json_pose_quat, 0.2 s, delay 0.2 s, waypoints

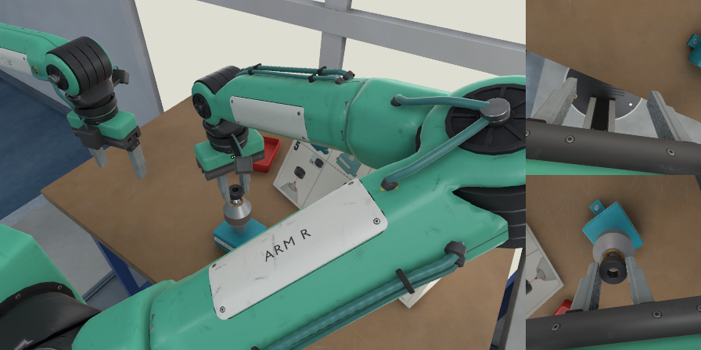R 447 -218 993, 0 -1 -100, -78 63 -1, 29. L 407 7 1023, 0 0 -100, 0 -100 0, 82. Base. Camera 47 -446 1480, 66 28 -70, 37 -93 -2
{"right": {"position": [0.447, -0.218, 0.993], "rotation": [0.000, 0.429, -0.903, 0.003], "gripper": 0.029}, "left": {"position": [0.407, 0.007, 1.023], "rotation": [0.002, -1.000, 0.000, 0.001], "gripper": 0.082}, "base": [0.000, 0.000, 0.000]}

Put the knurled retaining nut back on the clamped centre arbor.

{"right": {"position": [0.447, -0.218, 0.985], "rotation": [-0.004, 0.455, -0.891, 0.005], "gripper": 0.019}, "left": {"rotation": [0.000, -1.000, 0.000, 0.001]}}
